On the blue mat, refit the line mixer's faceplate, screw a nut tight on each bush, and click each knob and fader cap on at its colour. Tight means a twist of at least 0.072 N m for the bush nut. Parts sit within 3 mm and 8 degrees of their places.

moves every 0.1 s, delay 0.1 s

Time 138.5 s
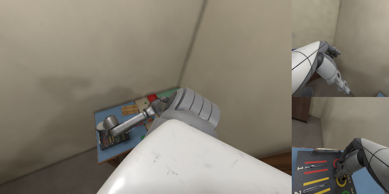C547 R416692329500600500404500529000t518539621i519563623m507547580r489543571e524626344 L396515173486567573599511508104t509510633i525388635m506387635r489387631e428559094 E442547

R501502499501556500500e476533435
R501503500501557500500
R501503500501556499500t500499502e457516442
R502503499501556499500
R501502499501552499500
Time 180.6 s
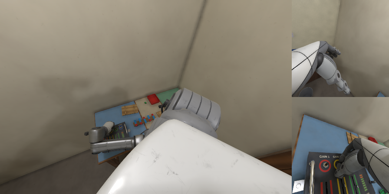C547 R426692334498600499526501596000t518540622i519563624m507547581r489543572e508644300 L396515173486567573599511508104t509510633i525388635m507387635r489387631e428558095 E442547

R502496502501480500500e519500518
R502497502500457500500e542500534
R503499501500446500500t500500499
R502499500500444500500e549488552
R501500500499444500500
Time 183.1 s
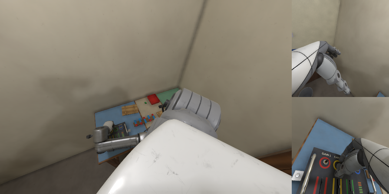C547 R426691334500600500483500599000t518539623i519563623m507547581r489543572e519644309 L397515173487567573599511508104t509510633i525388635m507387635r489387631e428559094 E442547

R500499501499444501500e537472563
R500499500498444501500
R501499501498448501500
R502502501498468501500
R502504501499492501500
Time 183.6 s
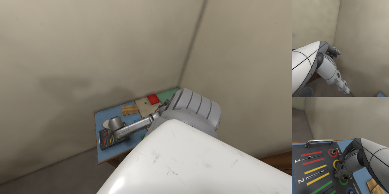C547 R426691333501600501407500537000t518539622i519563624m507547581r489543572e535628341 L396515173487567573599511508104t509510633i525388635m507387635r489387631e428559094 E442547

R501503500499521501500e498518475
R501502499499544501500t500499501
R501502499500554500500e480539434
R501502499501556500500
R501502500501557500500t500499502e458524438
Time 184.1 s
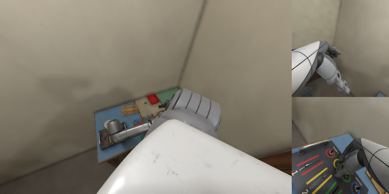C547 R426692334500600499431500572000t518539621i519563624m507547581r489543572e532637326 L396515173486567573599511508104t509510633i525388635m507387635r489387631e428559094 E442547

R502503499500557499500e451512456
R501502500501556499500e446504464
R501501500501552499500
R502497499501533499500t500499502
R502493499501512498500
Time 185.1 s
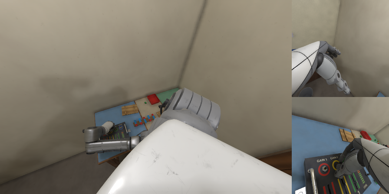C547 R427690333500600500536500593000t518539623i519563624m507547581r489543572e505643299 L396515173486567573599511508104t509510633i525388635m507387635r489387631e428558094 E442547

R500501502500454500500
R502502502499446501500e552494548
R503501501499445501500
R502501501499444501500e544479558
R501501500499443500500
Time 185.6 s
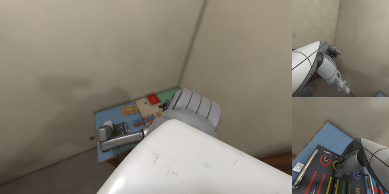C547 R426691334500600501464499593000t518539623i519563624m507547581r489543572e524641318 L397515173487567573599511508104t509510633i525388635m507387635r489387631e428559094 E442547

R500499500499444501500e526462565
R501499501499448501500
R502502501498467501500
R502504501498492501500
R501503500499521501500
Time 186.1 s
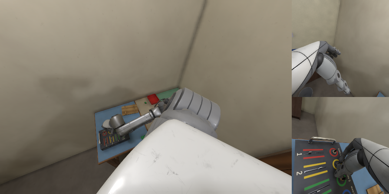C547 R426692333501600501404500529000t518539622i519563624m507547581r489543572e535624346 L396515173487567573599511508104t509510633i525388635m507387635r489387631e428559094 E442547

R501503499499544501500e493538447
R502503499500554500500
R501502499501557500500t500499501e469534434
R501502499501557500500
R501502499501556499500e452516443
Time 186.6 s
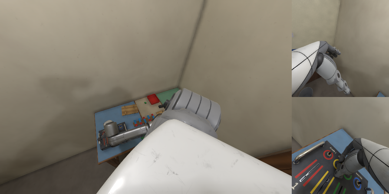C547 R426692334499600499448500585000t518539622i519563624m507547581r489543572e528639322 L396515173486567573599511508104t509510633i525388635m506387635r489387631e428559095 E442547

R502502499501556499500t500500502
R501501499501552499500t500499502
R502499499501533499500
R501496500501508499500
R502496502501480499500e519501518
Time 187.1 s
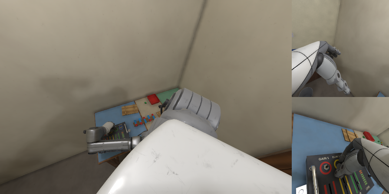C547 R427692333499600500534501594000t518539623i519563624m507547581r489543572e506644298 L396515173487567573599511508104t509510633i525388635m507387635r489387631e429559095 E442547

R502498502500457500500e541500537
R503499501500447500500t500500499
R502499500500444500500t500501499e548488552
R501500500499444500500
R500499501499444501500e536471562
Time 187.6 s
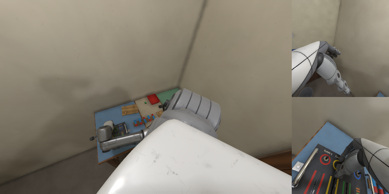C547 R426691334501600501463499593000t518538623i519563624m507547581r489543572e524642317 L396515173486567573599511508104t509510633i525388635m507387635r489387631e428559094 E442547

R500498500499444501500
R501499500499448501500e515458563
R502502501498468501500
R502504501498491501500
R501503500499515501500
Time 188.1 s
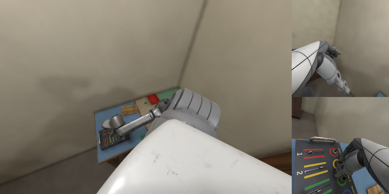C547 R426692333500600501404500529000t518539622i519563624m507547581r489543572e535625346 L396515173487567573599511508104t509510633i525388635m507387635r489387631e428559094 E442547

R501502500499532501500
R501502499499540500500
R501502500500541500500e482528450
R501502500501541500500t500499501
R502501500501539499500e473519457
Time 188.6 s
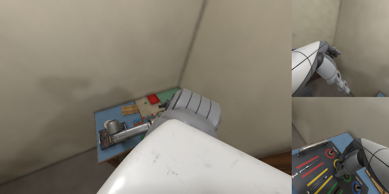C547 R426692334499600499432500573000t518539622i519563624m507547581r489543572e532637328 L396515173487567573599511508104t509510633i525388635m507387635r489387631e428559094 E442547

R502497499501524499500t500500502
R501492500501509500500
R501492501
Rt500500499
R502499500
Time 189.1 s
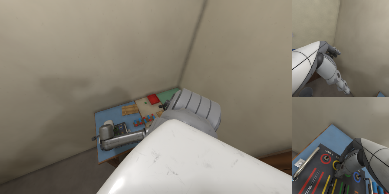C547 R427690333499600500463500593000t518539624i519563624m507547581r489543572e525642316 L396515173487567573599511508104t509510633i525388635m506387635r489387631e428558094 E443547

hold
R501500500t500499500i500501500
Rt499497500i499503500
R501501501
R501504501
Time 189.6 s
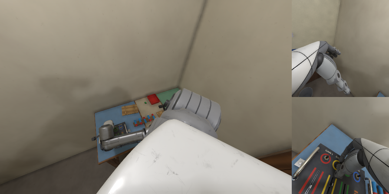C547 R427690333500600500463500593002t518538622i519564624m507547581r489543572e525642316 L396515173487567573599511508104t509510633i525388635m507387635r489387631e428559094 E442547

R501506500
R501504500
R501501500
hold
hold
Rt501504500i501496500
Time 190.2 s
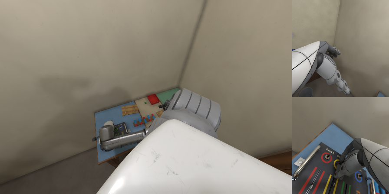C547 R426692333500600500463500593004t517536622i518566624m507547581r489543572e525642315 L396515173487567573599511508104t509510633i525388635m507387635r489387631e428559094 E442547

Rt501505500i501494500
Rt501505500
Rt500500499i500494500
Rt501506498i501495497m500500499r500500499
Rt501507497i501495496m500500497r500500498
Rt501508498r500500497
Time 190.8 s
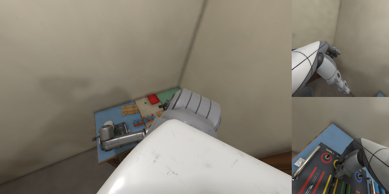C547 R426692334500600500463500593000t517537623i519561624m507547580r489543571e525642315 L396515173487567573599511508104t509510633i525388635m506387635r489387631e428559094 E442547

Ri501494497m500500497
Rt501508497i501493497m500500498r500501498
Rt501509497m500500498r500501498
Rt501510497i501491496m500500498r500501498
Rt501511496m500500498r500500498
Rt501512496i502490495
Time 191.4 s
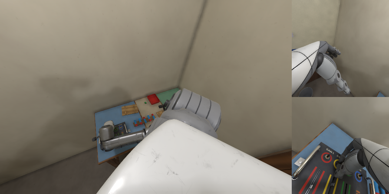C547 R426692333500600500463500593000t518538623i519561624m507547575r489545567e525642315 L396515173487567573599511508104t509510633i525388635m507387635r489387631e428559094 E442547

Rt501512495i502489494m500500498r500500499
R502500500500505500500t501513495r500500499
R502500500500512500500t501514494i502488493
R501500500500516500500t502515494i503487493m500500499r500501499
R501501500500518500500t502515494i503486493r500501499
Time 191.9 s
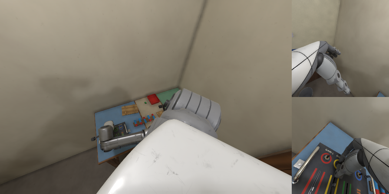C547 R427692333500600500471500596000t518538623i519561624m507548573r489544565e523643312 L396515173487567573599511508104t509510633i525388635m507387635r489387631e428559094 E442547

R501501500500518500500t502516493i503486492m500500499r500501499e482502486
R501501500500518500500t502517493i502485492m500500499r500500499
R501501500500518500500t502517492i501484491m500500498r500500499
R500501500500518500500t502518492r500500499
R500501500500518500500t502519492i497484491r500500499
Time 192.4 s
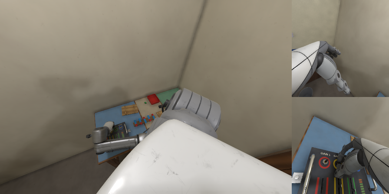C547 R427692333500600500504500600000t518538623i525560624m507548571r489545564e514644304 L396515173486567573599511508104t509510633i525388635m507387635r489387631e428559094 E442547

R500501500500519500500t503520491i498483490r500500499
R500501500500519500500
R501501500500518500500t504522490i502481488m500501499r499501499
R501501500500518500500e480496492
R501501500500519500500t504523489i505480487m500501498r500501499
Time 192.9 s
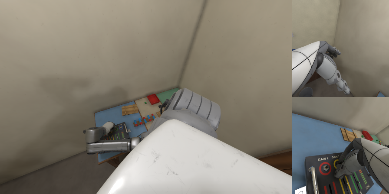C547 R427692333499600500537500593000t518538623i519561624m507548570r489546562e504644296 L396515173487567573599511508104t509510633i525388635m507387635r489387631e428558094 E442547

R500501500500515500500
R500501500
hold
hold
R500498500t502512495i502489494
R500496500500498500500t500501500i500499500
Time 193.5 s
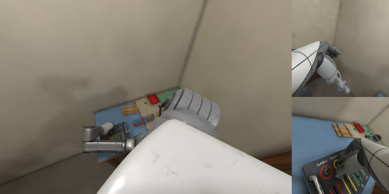C547 R427692333500600500555500584001t517538623i519561624m507549568r489547561e499642294 L396515173487567573599511508104t509510633i525388635m507387635r489387631e428559095 E442547

R500496501500482500500t500499500i500501500
R500496501500465500500e534506522
R502499501500458500500t500497500i500504500m500499503r500499502e543505530
R502500501500456501500t500497500i500504500m500498507r500498505
R502501501499455501500t500499499m499498508r500499506
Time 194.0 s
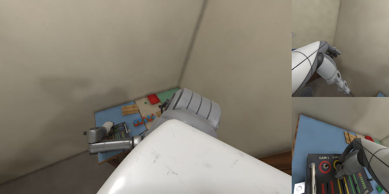C547 R427691334501600501515499599003t517537623i519563624m507548569r489546562e511644302 L397515173487567573599511508104t509510633i525388635m506387635r489387631e429558095 E442547

R501502501499455500500m499500507r500499506e541491542
R501502501499456501500m500500505r500499505
R501501500499459501500e531482546
R502500500499474501500m500500502r500499502
R502499500499490501500
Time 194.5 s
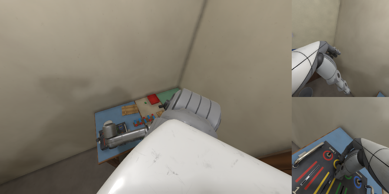C547 R426692333501600501439500579004t517536622i519566624m507547579r489544570e530639324 L396515173487567573599511508104t509510633i525388635m507387635r489387631e428559094 E442547

R501499500
hold
hold
hold
R502500501
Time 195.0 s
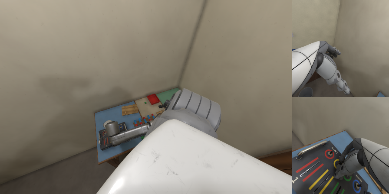C547 R426692333500600500432500573004t517536622i519566624m507547580r489543571e532637327 L396515173487567573599511508104t509510633i525388635m507387635r489387631e428559094 E442547

R501500501
R501500501
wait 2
Ri499500499
Rt501503500i500496499
Rt501505500i501495500
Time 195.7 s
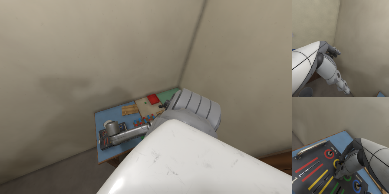C547 R426692334500600500432500573004t517536622i518565624m507547580r489543571e532637327 L396515173487567573599511508104t509510633i525388635m507387635r489387631e428559094 E442547

Ri501495500
Rt500499500i500495500
Rt500504498i500496498
Rt501508497i501494496m500500498r500500498
Rt501507498i501496498m500500497r500500497
Rt501508498i501495498
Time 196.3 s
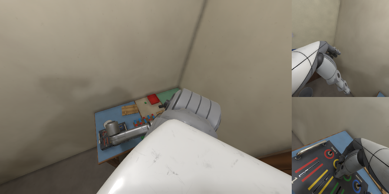C547 R426692334500600500432500573000t518538622i519561624m507547579r489543570e532637327 L396515173487567573599511508104t509510633i525388635m507387635r489387631e428559094 E442547

Ri501494497m500500497r500501498
Rt501509497i501493496r500501498
hold
Rt501510496i502491495m500500498r500500498
Rt501511496
Rt501512496i502490495
Rt501512495i501489494m500501499r500501499
Rt501513495m500501499
Rt501514495i502488494m500500499r500500499
Rt502515494i503487493m500500499r500500499
R501500500500504500500t502516494i503486493m500500499
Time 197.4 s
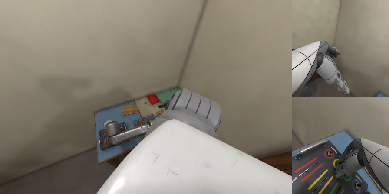C547 R426692334500600500432500573000t518538623i519561624m507548573r489545565e532637327 L396515173487567573599511508104t509510633i525388635m507387635r489387631e428559094 E442547

R501500500500510500500t502516493i503486492m500500499r500501499
R500501500500514500500t502517493i502485492m500500499r500500499
R500501499500516500500t502518492i501484491m500500498r500500499
R500501499500516500500t502519492r500500499
R500501500500516500500t503520491i498484490r500501499
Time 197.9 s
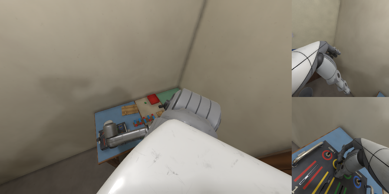C547 R426692334500600500447500585000t518538623i525560624m507548571r489545563e528640320 L396515173487567573599511508104t509510633i525388635m507387635r489387631e428559094 E442547

R502501500500516500500t503521491m500501499r500501499e487504485
R502501500500516500500t503522490i504482489r500500499
R501502500500516500500t503523489i504481488r500500499
R501502500500516500500t503524489m500500499r500500499
R501502500500513500500t503524489i504481488
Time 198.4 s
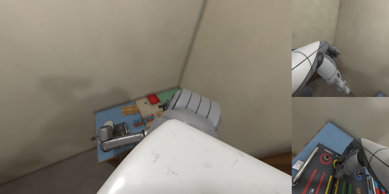C547 R426692334500600500473500596001t517537623i519561624m507549569r489546562e522643312 L396515173486567573599511508104t509510633i525388635m507387635r489387631e428559094 E442547

R500502500500507500500t504524489m500500499r500501499
R500502500t503524489
Rt503524489
Rt503524488
R500501500t502513495i502490495
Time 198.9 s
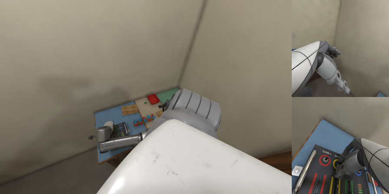C547 R427692334499600500484500599001t517537623i520561624m507548568r489547560e519644308 L396515173487567573599511508104t509510633i525388635m507387635r489387631e428559094 E442547

R500500500t500500501i500499500
R500497500t500499500i500501500
R500494500
R501488500t500498500i500502500
R501480500t500497499i499505500m500499504r500498504e497499504
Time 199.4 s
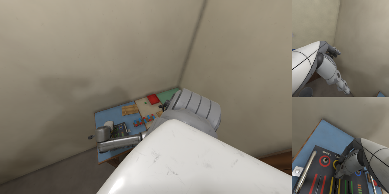C547 R427691334500600500485500599002t517536623i520561624m507548568r489547560e520644308 L396515173487567573599511508104t509510633i525388635m507387635r489387631e428559094 E442547

R512478505500498500500t499495499i498508500m500498508r500497507e509499509
R532483515500494500500t499494499i498508500m500498508r500497507e532497515
R547488522500492500500t499496500m500500507r500499506e550494519
R551490523500491500500t500499500e555490520
R550492523500491500500r500500503e556486519
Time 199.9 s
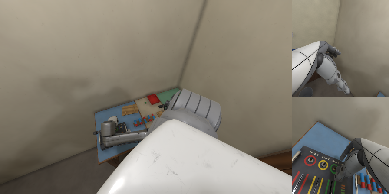C547 R438682339500600500478500597012t516530622i518571624m507546577r489544568e532642314 L396515173487567573599511508104t509510633i525388635m507387635r489387631e429559094 E443547

R549495523500490500500m500500501e557481518
R549497523500490500500e558476518
R550499523500490500500e558471517
R551500524500490500500e557466515
R551500524500490500500e555461514
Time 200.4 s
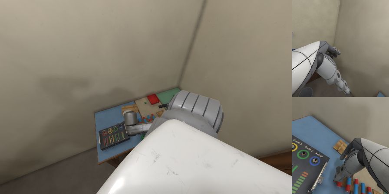C547 R464679352500600500460500592013t516530622i518572624m507547579r489544571e564631325 L396515173487567573599511508104t509510633i525388635m506387635r489387631e428559094 E442547

R550499523500490500500e551457512
R550500523500490500500e547454510
R550500523500490500500e544452508
R550500523500490500500e539451506
R550500524500490500500e533452504
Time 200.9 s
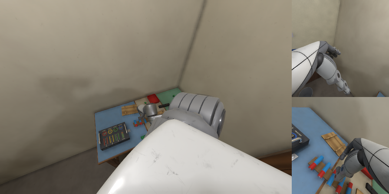C547 R491680365500600500443500582013t516530622i518572624m507547579r489544571e590607331 L396515173487567573599511508104t509510633i525388635m507387635r489387631e428559094 E442547

R549501523500490500500e528455502
R549503523500490500500e523461500
R548507522500490500500e517469499
R546513521500491500500e512479497
R544519521500491501500e506490497
